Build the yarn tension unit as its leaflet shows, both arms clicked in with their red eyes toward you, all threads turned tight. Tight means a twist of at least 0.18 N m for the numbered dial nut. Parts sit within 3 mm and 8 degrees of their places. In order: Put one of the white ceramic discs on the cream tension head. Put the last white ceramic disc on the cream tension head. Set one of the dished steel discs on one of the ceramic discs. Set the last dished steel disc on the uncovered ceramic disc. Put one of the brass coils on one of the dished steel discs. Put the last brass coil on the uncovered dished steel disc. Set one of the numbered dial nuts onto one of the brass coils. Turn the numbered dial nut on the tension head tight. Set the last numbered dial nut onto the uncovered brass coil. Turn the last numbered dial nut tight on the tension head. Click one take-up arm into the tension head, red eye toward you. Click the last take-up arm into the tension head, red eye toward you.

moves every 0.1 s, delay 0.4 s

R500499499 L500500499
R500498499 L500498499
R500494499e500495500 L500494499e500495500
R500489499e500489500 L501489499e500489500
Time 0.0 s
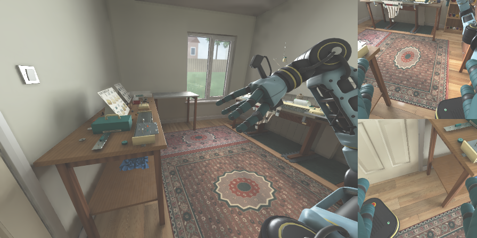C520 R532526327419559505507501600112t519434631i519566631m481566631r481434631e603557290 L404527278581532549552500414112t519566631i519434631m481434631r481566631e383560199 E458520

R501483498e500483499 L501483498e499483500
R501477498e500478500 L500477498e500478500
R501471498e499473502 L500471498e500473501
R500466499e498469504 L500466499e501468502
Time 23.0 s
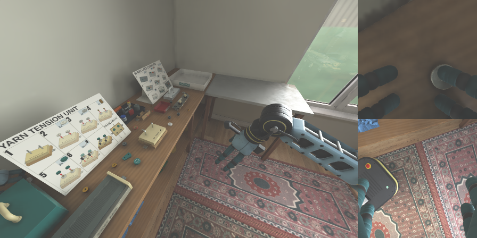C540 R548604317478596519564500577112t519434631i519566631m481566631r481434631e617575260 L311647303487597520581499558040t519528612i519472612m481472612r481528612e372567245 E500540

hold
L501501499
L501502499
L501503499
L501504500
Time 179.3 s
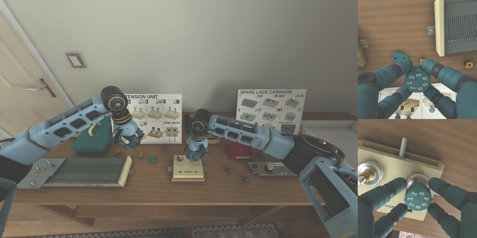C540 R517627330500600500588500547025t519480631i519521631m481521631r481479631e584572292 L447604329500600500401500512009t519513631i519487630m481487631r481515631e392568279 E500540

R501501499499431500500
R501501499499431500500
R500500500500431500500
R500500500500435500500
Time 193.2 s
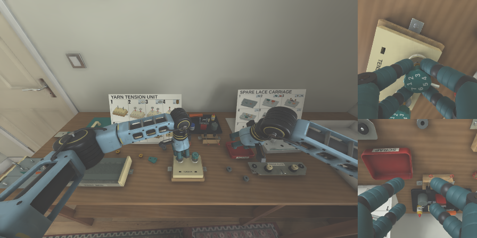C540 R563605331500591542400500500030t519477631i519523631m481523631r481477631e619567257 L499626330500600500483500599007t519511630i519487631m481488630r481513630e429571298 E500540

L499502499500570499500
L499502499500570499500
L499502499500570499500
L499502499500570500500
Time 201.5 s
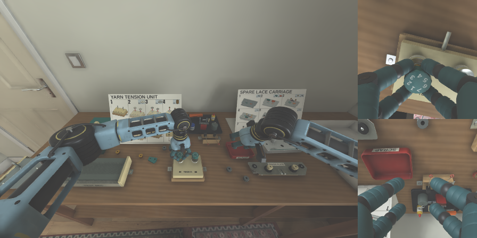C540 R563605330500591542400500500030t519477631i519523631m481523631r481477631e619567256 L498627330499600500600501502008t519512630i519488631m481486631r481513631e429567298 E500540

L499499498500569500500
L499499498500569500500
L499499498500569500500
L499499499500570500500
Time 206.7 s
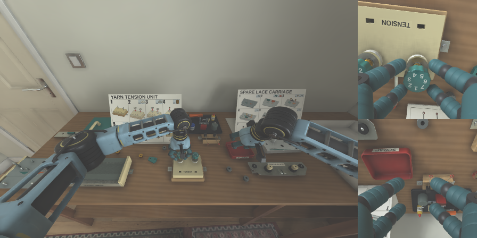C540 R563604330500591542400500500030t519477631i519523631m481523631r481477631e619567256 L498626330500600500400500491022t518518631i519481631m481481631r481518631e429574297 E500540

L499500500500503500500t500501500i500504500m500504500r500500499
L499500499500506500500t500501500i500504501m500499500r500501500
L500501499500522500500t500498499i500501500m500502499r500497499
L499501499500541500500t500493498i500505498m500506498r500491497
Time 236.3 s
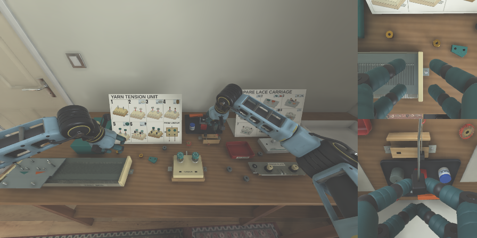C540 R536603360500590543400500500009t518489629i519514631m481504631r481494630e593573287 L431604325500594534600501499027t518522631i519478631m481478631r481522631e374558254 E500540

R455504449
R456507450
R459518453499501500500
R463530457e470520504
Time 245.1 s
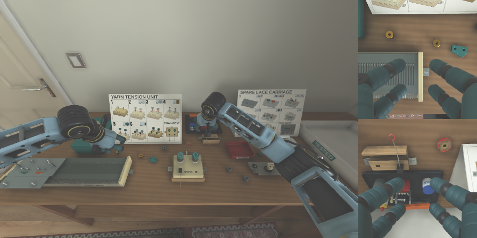C540 R532615367500591541400499501030t519477631i519523631m481523631r481477631e583583289 L431604325500594534600501499027t518522631i519478631m481478631r481522631e374558254 E500540

hold
R501505499
hold
hold
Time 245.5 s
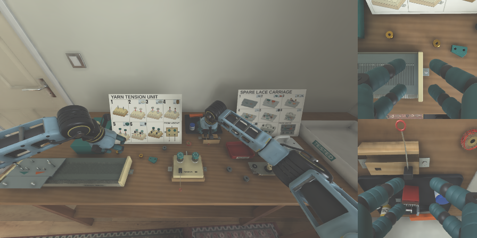C540 R536627372500591542400499501030t519477631i519523631m481523631r481477631e582586288 L431604325500594534600501499027t518522631i519478631m481478631r481522631e374558254 E500540

hold
hold
R500501499
R499501499
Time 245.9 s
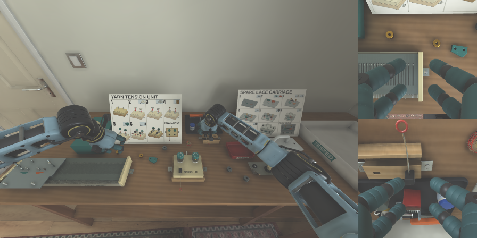C540 R536629372500591542400499501030t519477631i519523631m481523631r481477631e582587288 L431604325500594534600501499027t518522631i519478631m481478631r481522631e374558254 E500540

hold
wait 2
R504505506501499500500
R508511513
R510517518
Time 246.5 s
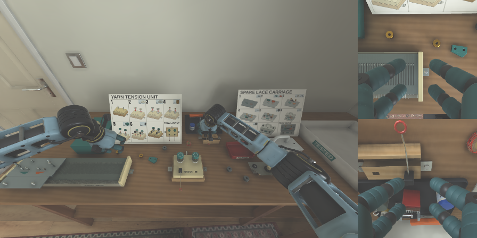C540 R536629372500591542400500501030t519477631i519523631m481523631r481477631e582587288 L431604325500594534600501499027t518522631i519478631m481478631r481522631e374558254 E500540

R510520518
R508520513
R505517508
R502511503
R501506500500500499500
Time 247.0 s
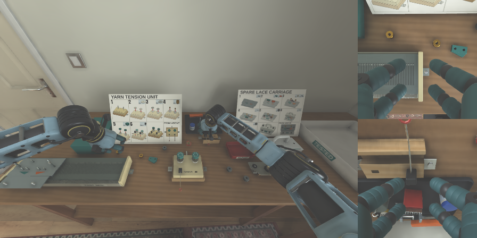C540 R538634378500591542400500500030t519477631i519523631m481523631r481477631e579587289 L431604325500594534600501499027t518522631i519478631m481478631r481522631e374558254 E500540

hold
hold
hold
Rt500504500i500494500m500495500r500505500
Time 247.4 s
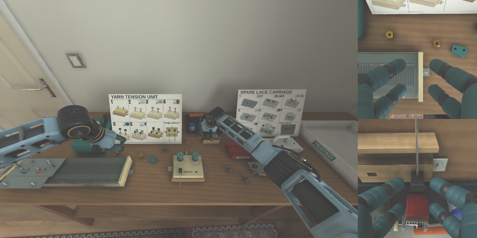C540 R539638380500590543400500500030t519477631i519523631m481523631r481477631e577587289 L431604325500594534600501499027t518522631i519478631m481478631r481522631e374558254 E500540

hold
Rt500504500i500494500m500495500
Rt500504500i500494500m500495500r500505500
Rt500504500i500494500m500495500r500505500
Rt500504500i500494500m500495500
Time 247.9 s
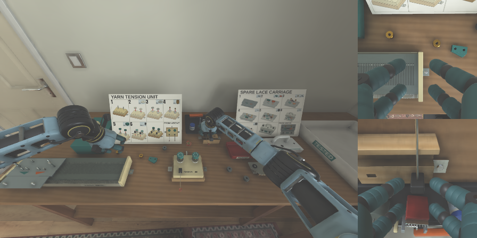C540 R540638380500591542400500500025t519479631i519520632m481521631r481479631e577587289 L431604325500594534600501499027t518522631i519478631m481478631r481522631e374558254 E500540

Rt500504500i500499499m500495500r500505500
Rt500499500i500499499m500495500r500505500
Rm500495500
Rm500495500r500505500
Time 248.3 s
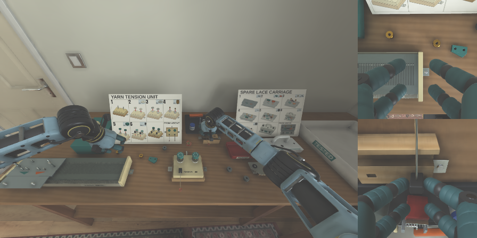C540 R540638380500591542400500500014t519484631i519514632m481515631r481484631e577587289 L431604325500594534600501499027t518522631i519478631m481478631r481522631e374558254 E500540

Rm500495500r500505500
Rm500495500r500505500
Rt500501500m500499500r500501500
Rt500512496i500482492m500483491r500516492
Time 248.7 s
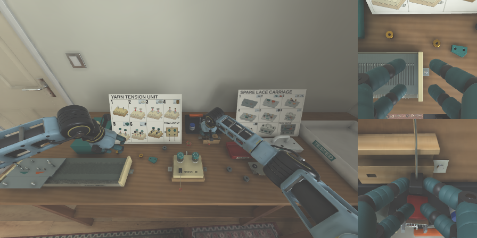C540 R540638380500591542400500500015t519483631i519514631m481510631r481489631e577587289 L431604325500594534600501499027t518522631i519478631m481478631r481522631e374558254 E500540

Rt500523489i500467480m500469478r500531479
Rt500529483i500459469m500461466r500538467
hold
Ri500459469r500538468
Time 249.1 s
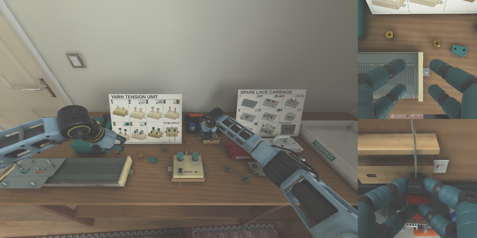C540 R540638380500591542400500500014t519483631i519514631m481506632r481493631e577587289 L431604325500594534600501499027t518522631i519478631m481478631r481522631e374558254 E500540

Ri500459468r500537468
hold
hold
R501490499
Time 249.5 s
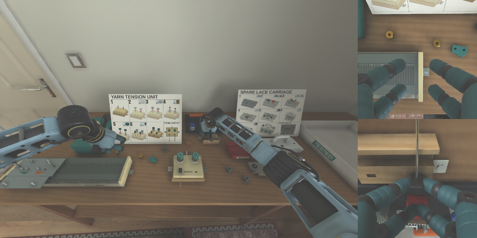C540 R540638380500591542400500500009t519487629i519512631m481504630r481495630e577587289 L431604325500594534600501499027t518522631i519478631m481478631r481522631e374558254 E500540

R501478499
R501463499
R500452499
R500444497
R498441494
R495445483
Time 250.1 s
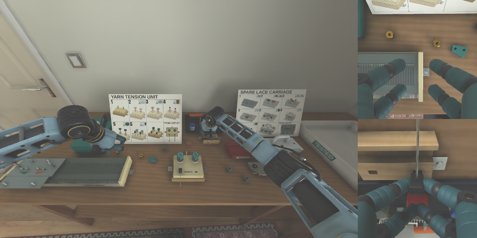C540 R540634380500591542400500500009t519487629i519512631m481504630r481495630e578585290 L431604325500594534600501499027t518522631i519478631m481478631r481522631e374558254 E500540

R490453470
R485467457
R482481447
R480493442
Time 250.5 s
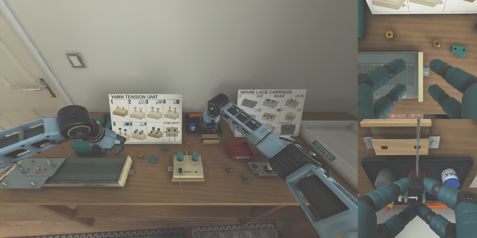C540 R539613378500590543400500500009t519487629i519512631m481504630r481495630e581579292 L431604325500594534600501499027t518522631i519478631m481478631r481522631e374558254 E500540

R479499440499500501500
R479501439t499526486
R479502439e506506494
R479505439499501500500
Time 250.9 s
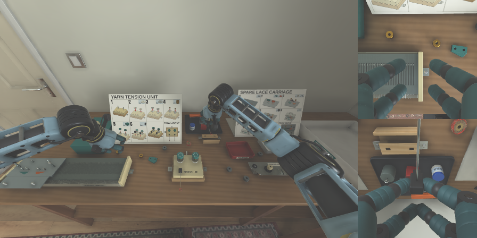C540 R533604362500590543400500500009t519487629i519512631m481504630r481495630e587580289 L431604325500594534600501499027t518522631i519478631m481478631r481522631e374558254 E500540

R480510441
R481521444
R483532450
R486543459
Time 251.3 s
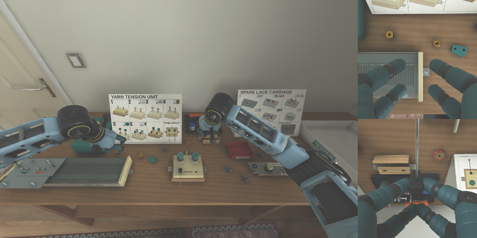C540 R526603341500590544400500500009t518487629i519512631m481504630r481495630e590583286 L431604325500594534600501499027t518522631i519478631m481478631r481522631e374558255 E500540

R489549468
R492546477
R495537483
R498523490
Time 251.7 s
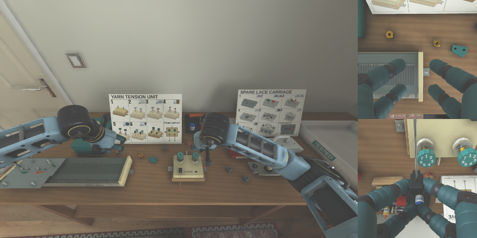C540 R520612324500590544400500501009t518487629i519512631m481504630r481495630e590589283 L431604325500594534600501499027t518522631i519478631m481478631r481522631e374558255 E500540

hold
Rt501526486i500458467
hold
hold
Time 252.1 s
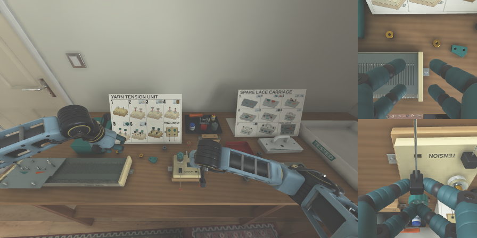C540 R518625318500590543400500501009t518487629i519512631m481504630r481495630e590595278 L431604325500594534600501499027t518522631i519478631m481478631r481522631e374558255 E500540

R500502498
R500504498
R500506497
R500507498
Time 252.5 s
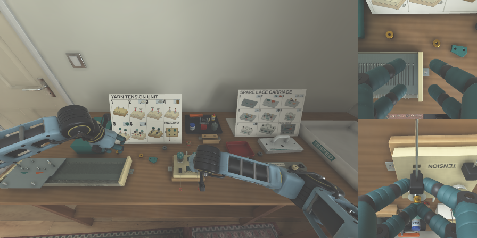C540 R517626318500590543400500501009t519487629i519512631m481504630r481495630e590595278 L431604325500594534600501499027t518522631i519478631m481478631r481522631e374558255 E500540

R501506500
R501505502
R501505503
R501506503
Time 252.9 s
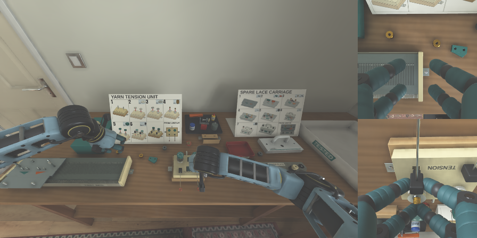C540 R517628317500590543400500501009t519487629i519512631m481504630r481495630e590595278 L431604325500594534600501499027t518522631i519478631m481478631r481522631e374558255 E500540

R501506501
R501506500
R501506499
R500507499
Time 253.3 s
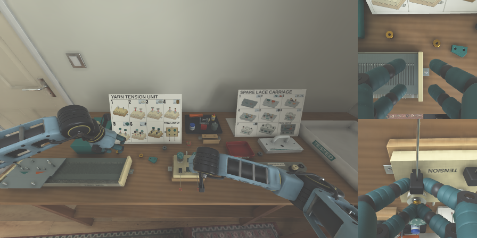C540 R517630318500590543400500501009t519487629i519512631m481504630r481495630e590596277 L431604325500594534600501499027t518522631i519478631m481478631r481522631e374558255 E500540

R500507499
R500507499
R501506499
R501508499
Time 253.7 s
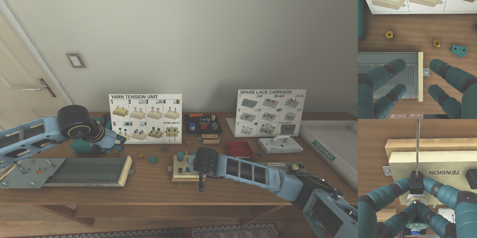C540 R517631318500590543400500501009t519487629i519512631m481504630r481495630e590596277 L431604325500594534600501499027t518522631i519478631m481478631r481522631e374558255 E500540

R501509499
R501511499
R500512499
R501501500t500527485i500459469
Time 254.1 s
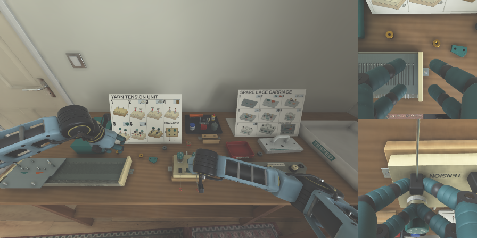C540 R517632319500590543400500501009t519487629i519512631m481504630r481495630e590597277 L431604325500594534600501499027t518522631i519478631m481478631r481522631e374558255 E500540

R500501499
hold
R500502499
hold
